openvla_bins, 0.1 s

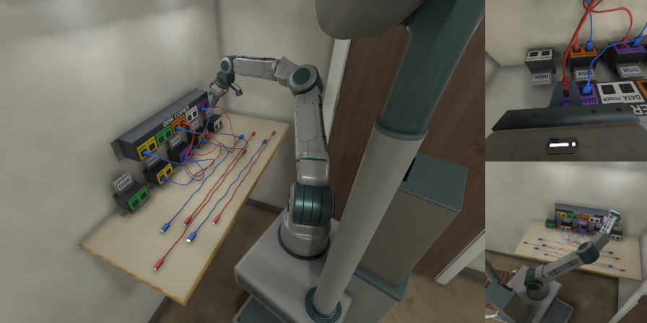R -142 -273 1113, -42 55 72, -42 58 -70, 10. Base. Camera 676, -4 -78 -62

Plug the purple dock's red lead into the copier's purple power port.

125 128 129 128 128 128 0 128 128 128
